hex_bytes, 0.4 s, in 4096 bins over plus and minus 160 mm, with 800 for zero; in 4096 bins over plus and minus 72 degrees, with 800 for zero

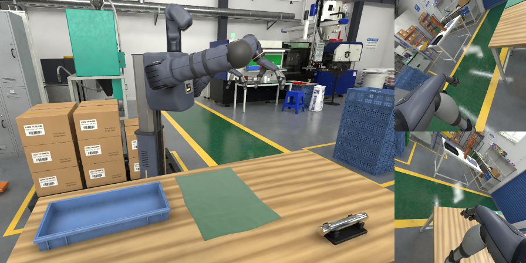R 341 142 1068, 0 100 0, 96 0 -27, 96, tips 15 -12 123, 21 106 124, 4 106 125, -13 107 122, -28 104 102. L 263 210 1513, 0 100 0, -96 0 27, 96, tips 15 12 123, 23 -106 124, 6 -106 125, -10 -41 67, -22 -39 60. Base. Camera 1310, 0 33 95, 100 0 0

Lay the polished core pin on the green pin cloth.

7F08048048008008000008008008008008008008008008008008008008008008008047FA8028008008000008008008008008008008008008008008008008008008008BA7F5747
